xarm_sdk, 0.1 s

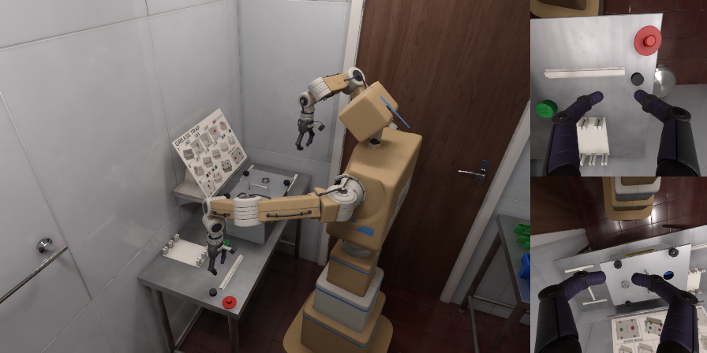R 349 -117 431, 0 0 -100, 9 100 0, 33, tips 0 -25 130, 0 24 130. L 427 442 120, -1 -1 -100, -19 98 -1, 44, tips 0 31 146, 0 -30 146. Base. Camera -233 1130 1173, 45 -70 -55, -84 -54 0
right.set_servo_cartesian([348.7, -116.6, 431.1, -179.9, 0.1, 175.0])
right.set_gripper_position(220)
right.move_thumb(0.0, -24.7, 130.4)
right.move_index(0.0, 24.5, 130.5)
left.set_servo_cartesian([427.4, 441.7, 119.8, -179.7, -0.4, -169.0])
left.set_gripper_position(298)
left.move_thumb(0.0, 30.7, 145.6)
left.move_index(0.0, -30.2, 146.4)
base.move(0.0, 0.0, 0.0)

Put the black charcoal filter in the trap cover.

right.set_servo_cartesian([348.8, -116.5, 430.9, -179.9, 0.0, 175.0])
right.set_gripper_position(219)
right.move_index(0.0, 24.3, 130.4)
left.set_servo_cartesian([429.5, 478.8, 90.6, -179.9, 0.0, -169.5])
left.set_gripper_position(296)
left.move_thumb(0.0, 31.0, 145.6)
